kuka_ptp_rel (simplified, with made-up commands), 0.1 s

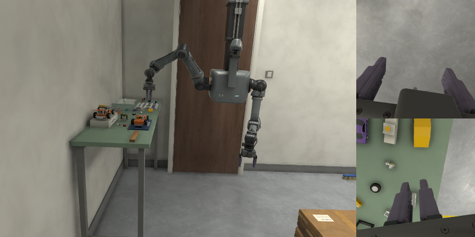R joints 145 24 83 111 50 38 101, 101 -676 983, 0 0 -100, -30 95 0, 16. L joints 6 -2 -18 88 -3 -94 21, 450 108 583, 0 0 -100, 0 -100 0, 94. Torso joints 286. Base. Camera 2078 -379 1325, -97 -2 -25, -3 100 5

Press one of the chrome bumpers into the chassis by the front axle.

R: PTP_REL {A1 -1.59, A2 -0.27, A3 1.06, A4 -0.33, A5 1.14, A6 -0.73, A7 -5.55}
R: GRIP(49.0)
